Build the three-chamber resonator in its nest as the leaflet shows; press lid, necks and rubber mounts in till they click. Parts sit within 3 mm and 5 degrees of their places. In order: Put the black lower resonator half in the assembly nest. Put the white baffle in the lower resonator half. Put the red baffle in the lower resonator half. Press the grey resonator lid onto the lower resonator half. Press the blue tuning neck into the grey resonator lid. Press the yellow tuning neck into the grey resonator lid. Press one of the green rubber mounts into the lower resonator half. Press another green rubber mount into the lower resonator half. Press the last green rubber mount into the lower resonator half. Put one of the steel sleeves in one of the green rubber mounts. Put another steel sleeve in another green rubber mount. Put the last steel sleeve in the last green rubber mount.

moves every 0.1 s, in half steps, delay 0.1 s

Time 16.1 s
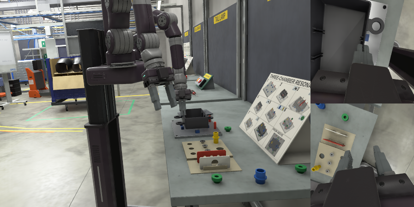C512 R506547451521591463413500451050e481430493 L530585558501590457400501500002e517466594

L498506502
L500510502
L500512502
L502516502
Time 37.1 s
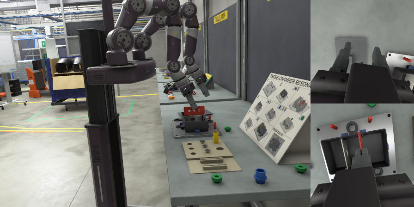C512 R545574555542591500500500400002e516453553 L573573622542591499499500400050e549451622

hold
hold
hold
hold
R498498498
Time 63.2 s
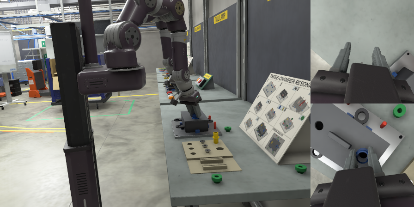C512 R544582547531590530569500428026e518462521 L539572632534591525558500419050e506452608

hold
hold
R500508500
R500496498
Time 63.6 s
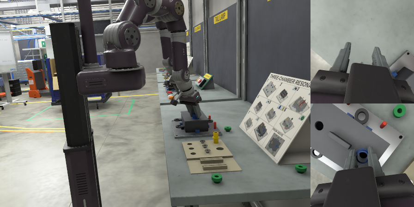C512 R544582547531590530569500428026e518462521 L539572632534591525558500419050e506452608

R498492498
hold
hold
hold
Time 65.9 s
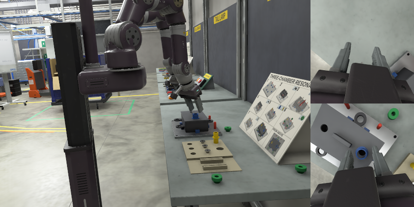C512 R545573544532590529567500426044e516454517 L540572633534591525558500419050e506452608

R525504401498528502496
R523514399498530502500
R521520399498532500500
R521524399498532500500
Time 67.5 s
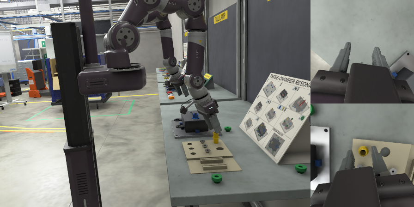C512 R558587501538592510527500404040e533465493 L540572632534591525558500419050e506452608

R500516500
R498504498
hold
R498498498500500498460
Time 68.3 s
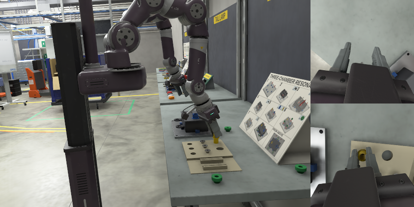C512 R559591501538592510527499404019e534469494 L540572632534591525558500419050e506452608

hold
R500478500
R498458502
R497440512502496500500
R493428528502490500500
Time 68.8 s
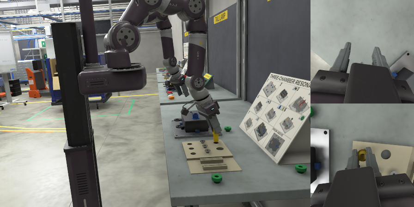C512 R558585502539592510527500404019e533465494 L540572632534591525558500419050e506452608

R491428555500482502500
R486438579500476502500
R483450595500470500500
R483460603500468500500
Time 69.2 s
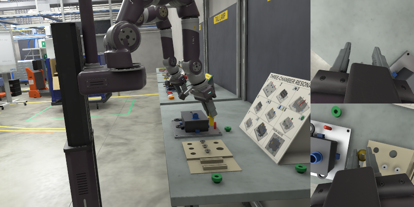C512 R556571515537592516541499409019e525451499 L540572632534591525558500419050e506452608

R481470605502470502500
R479478605502470502500
R480484607502470500500
R480488607502472500500
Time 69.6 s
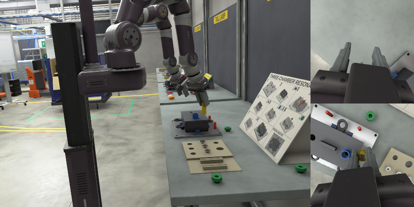C512 R552565538532592523560499420019e517447510 L540572632534591525558500419050e506452608

R480494609502474500500
R480498609502474500500
R480506607502476500500
R479514605502480500500
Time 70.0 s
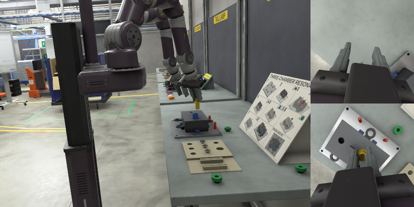C512 R548564561527592529574499433019e513449520 L540572632534591525559500419050e506452608

R480526587502484500500
R483532563502488500500
R490520535
hold
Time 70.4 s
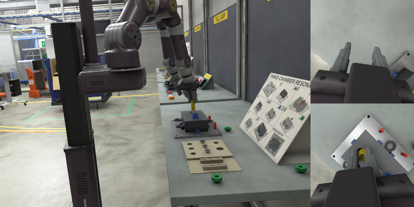C512 R545570577523592532581500441019e511457530 L540572633534591525558500419050e506452608

hold
R496498498
hold
hold
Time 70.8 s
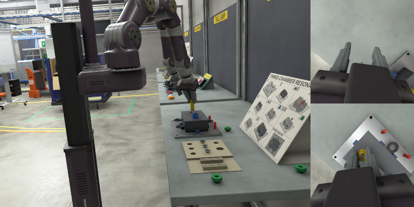C512 R544570578523592532581500441019e511458531 L540572632534591525558500419050e506452608

R496504500e505500512 Le498502500
R492508500e505502516 Le496502500
R492510498
R496510498
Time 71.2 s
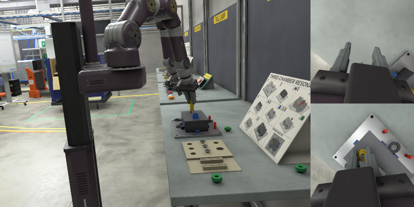C512 R543572579523592532581500441019e511458532 L540572632534591525558500419050e506452608

R498510498
R498510496
R498510496
hold
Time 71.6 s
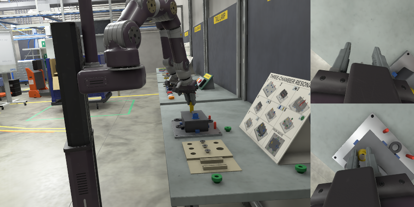C512 R543573579524591533581500441019e511459533 L540572632534591525558500419050e506452608

hold
R500504496
R500498494
R500502494
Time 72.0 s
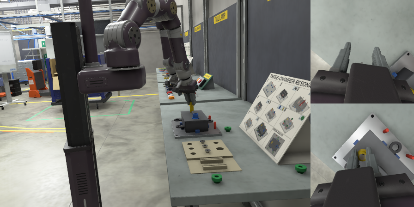C512 R543573579523592532581500441019e511459533 L540572633534591525558500419050e506452608

R500508494
R498508496
hold
hold
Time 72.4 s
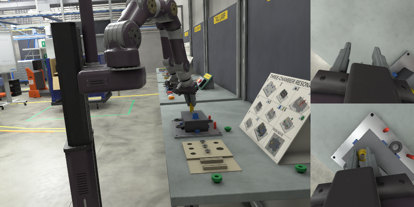C512 R543575578523592532581500441019e512460533 L540572632534591525558500419050e506452608

hold
R498510498
R498526498
R498532496
R500530498
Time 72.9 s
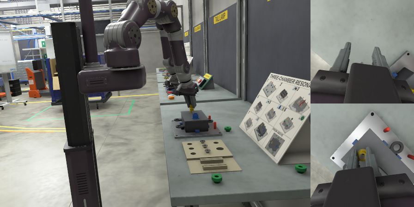C512 R543578578523592532581500441019e512463534 L540572632534591525558500419050e506452608

R500524498
R500518498
R502520500
R502524500
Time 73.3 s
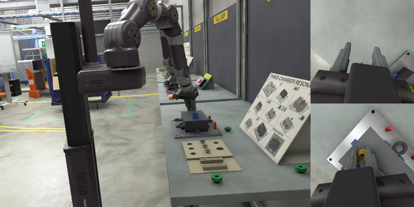C512 R543582578524592532581500441019e513467535 L539572632534591525558500419050e506452608

R502526500
hold
hold
R500510498
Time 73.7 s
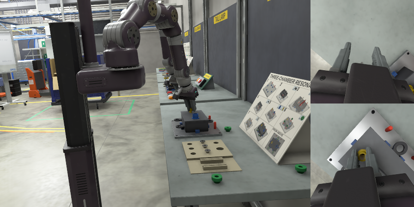C512 R543582578524591533581500441019e513467535 L539572632534591525558500419050e506452608

R500496496
R500492496
hold
hold
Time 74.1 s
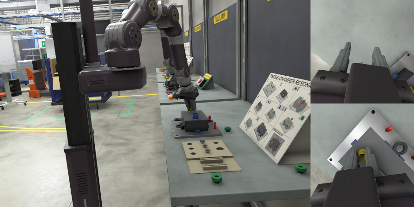C512 R543581579523592532581501441019e513466534 L540572633534591524559500419050e506452608

hold
hold
hold
R500502496
R498504496500500500518
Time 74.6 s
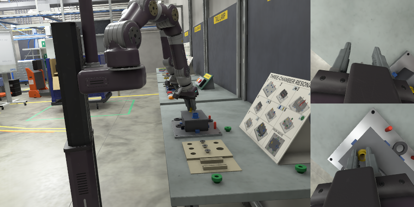C512 R543581578523592533581500441019e513466534 L540572632534591525558500419050e506452608

hold
hold
hold
hold
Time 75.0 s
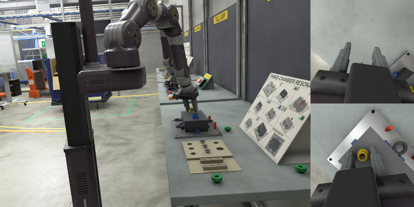C512 R543582578523592533581500441037e513466534 L540572632534591525558500419050e506452608

hold
R500470498 L501488482500516498503
R502446492500502500500 L502480468500532498500
R514456455500510500500 L502480460502538498500
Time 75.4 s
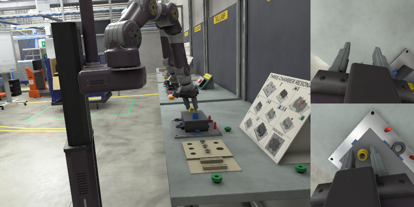C512 R543578578523592533581500441037e512465534 L540571630537591522552500414053e505451607

R528480418500518500500 L504486458502538496500
R537494398500522500500 L506492454500538496500
R539496394498524500516 L508496454500540498500
R538498392498526500500 L506496456500540498500
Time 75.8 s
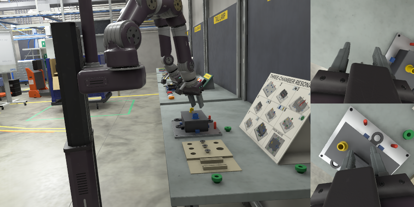C512 R550574561527592530572501431037e516457526 L541569622543590511526500403053e504449606

R536498392500528498500 L502496456500538496500
R536500390500528498500 L500498456498538496500
R534502388498526500500 L502498456498538496500
R534504390498516500500 L504500456500538498500
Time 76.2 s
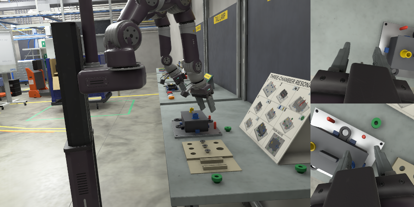C512 R558574539533592524557501418053e523455515 L542568612546589498497500400053e505449606

R534506392498508500500 L502500454500540498500
R533506394498504502500 L502500454498540496500
R533506394 L500500456498538496500
R532508392498502500500 L500502458498538498500
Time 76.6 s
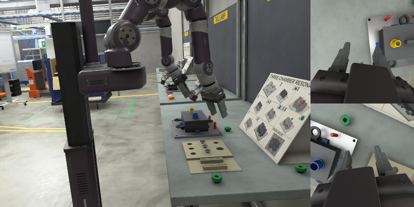C512 R566575516533592521553501415053e531455499 L543569603545588485468500405053e506449605

R532508392498502500500 L500502458498538498500
R535508394498504502500 L500502458498538498500
R535508394 L498502458498538498500
R535506394 L500502458498538496500
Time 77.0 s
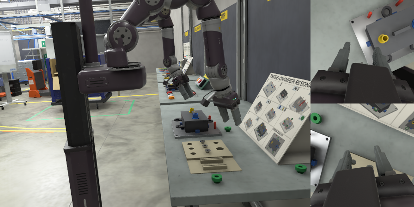C512 R574577493532593520551501414053e538456482 L544570594540587472442500418053e509451604

R535506394498500500500 L498502458498538496500
R533506394 L498502460498538498500
R535506394498498500500 L498504460498538498500
R535504396498500500500 L498506462498538498500
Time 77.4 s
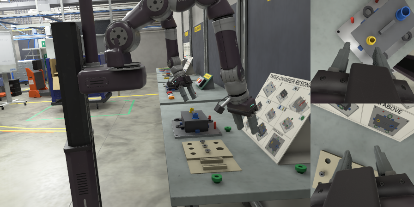C512 R583579468531593520552500415053e542460460 L544571584530586459419500441053e513453601

R535506396498504502500 L496506462498538498500
R539510396498512500500 L496506462498538498500
R545516400498516500500 L496508464496538500500
R555526411500516500500 L496512466496538500500
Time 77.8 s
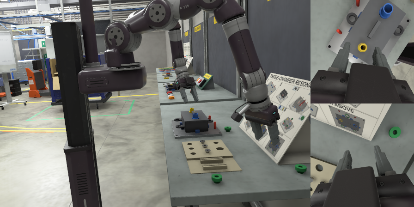C512 R591581448531593517548500412053e542464450 L544572577519585452407500463053e516455599

R562536425500514498500 L497516472498534498500
R563544449498508498500 L497510482498520500500
R557544473
R534526490
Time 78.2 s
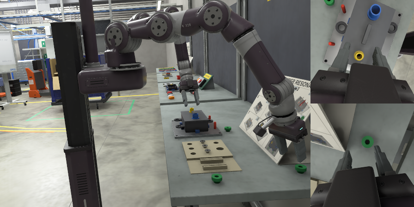C512 R604589434532594515541501409053e543480443 L544575571509585448401500483053e520459595

L496500502500500498500
hold
L496498502
hold
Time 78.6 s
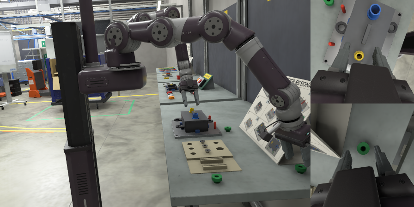C512 R607591433533593515541500409053e544487443 L544575572509585448401500483053e520459595

hold
R498498504
R498498506
hold
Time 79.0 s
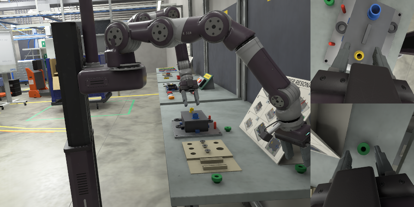C512 R607591434533593515541500409053e544487443 L544575572509585448401500483053e520459595

hold
hold
R504510500
R512522499
R510524501
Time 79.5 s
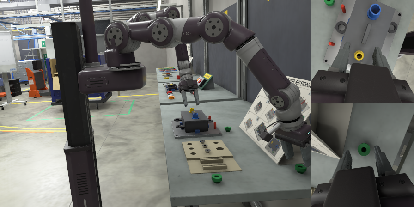C512 R608592434533593515541500409053e544489443 L544575572509585448401500483053e520459595

R506520504
hold
hold
R498496500
